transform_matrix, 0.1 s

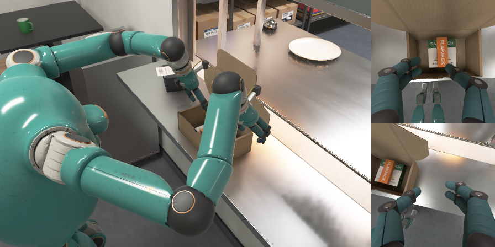R 509 -325 1110, 50 10 -86, 28 -96 5, 48, tips 0 -33 145, 12 32 146, -12 32 146. L 507 -65 1063, 40 -4 -92, -10 -99 0, 48, tips 0 33 146, 12 -32 147, -12 -31 146. Base. Camera -38 -872 1737, 41 67 -62, 85 -52 -1
right matrix: 0.822 0.278 0.498 0.509 0.264 -0.959 0.100 -0.325 0.505 0.050 -0.862 1.110; gripper: 0.048; thumb: 0.000 -0.033 0.145; index: 0.012 0.032 0.146; middle: -0.012 0.032 0.146
left matrix: 0.913 -0.102 0.395 0.507 -0.095 -0.995 -0.038 -0.065 0.397 -0.003 -0.918 1.063; gripper: 0.048; thumb: 0.000 0.033 0.146; index: 0.012 -0.032 0.147; middle: -0.012 -0.031 0.146
base: 0.000 0.000 0.000

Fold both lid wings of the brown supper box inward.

right matrix: 0.776 0.401 0.487 0.513 0.381 -0.913 0.143 -0.317 0.502 0.074 -0.862 1.116; gripper: 0.049; thumb: 0.000 -0.034 0.145; index: 0.012 0.032 0.147; middle: -0.012 0.032 0.147
left matrix: 0.882 -0.248 0.401 0.509 -0.233 -0.969 -0.088 -0.034 0.410 -0.016 -0.912 1.081; middle: -0.012 -0.032 0.146
